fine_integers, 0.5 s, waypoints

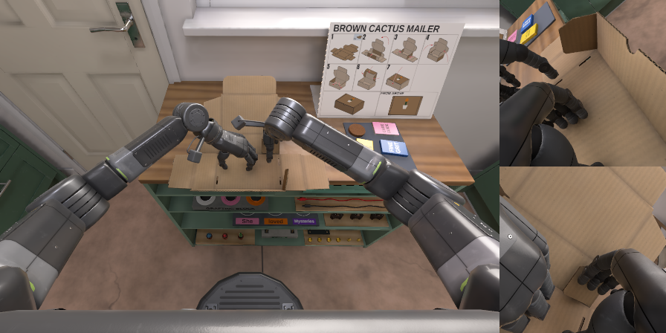R 506 -58 844, -12 2 -99, 99 -1 -12, 59, tips 15 9 124, 22 83 125, 4 84 125, -12 85 122, -27 84 111. L 470 40 807, 1 0 -100, 1 100 0, 57, tips 15 -11 124, 21 -82 125, 4 -84 125, -13 -85 122, -28 -87 109. Base. Head 0 55. Camera 72 0 1400, 56 0 -83, 0 -100 0
50628,-5752,84379,-21566,-21386,1109,5929,1484,940,12445,2157,8302,12544,425,8437,12538,-1239,8526,12195,-2707,8438,11057,46975,3994,80683,201,31332,-30,5703,1538,-1086,12393,2128,-8200,12482,407,-8377,12459,-1285,-8484,12159,-2754,-8704,10910,0,0,0,-6,9600

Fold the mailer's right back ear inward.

50587,-5606,88521,-20492,-22817,1103,6010,1468,921,12443,2150,8514,12540,422,8424,12535,-1242,8513,12194,-2746,8800,10918,46763,4440,85613,-892,31141,-315,5996,1503,-974,12417,2108,-8335,12585,407,-8332,12481,-1290,-8502,12160,-2725,-8668,10933,-11,-4,1,-12,9597
